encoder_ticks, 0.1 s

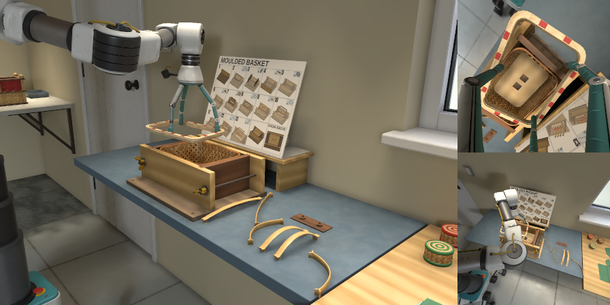R joints 53 67 -52 108 80 -97 31, 504 -414 186, -4 4 -100, 100 8 -4, 163, tips 0 -81 202, 79 44 200, -81 46 198. Torso joints 451. Base. Camera -347 -1385 483, 70 65 -28, 68 -73 0
2646,2814,1453,3282,2963,942,2404,163,0,-81,202,79,44,200,-81,46,198,451,0,0,2048

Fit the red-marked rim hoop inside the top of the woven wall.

2611,2845,1458,3213,2957,988,2434,175,0,-111,192,90,68,191,-84,63,194,451,0,0,2048
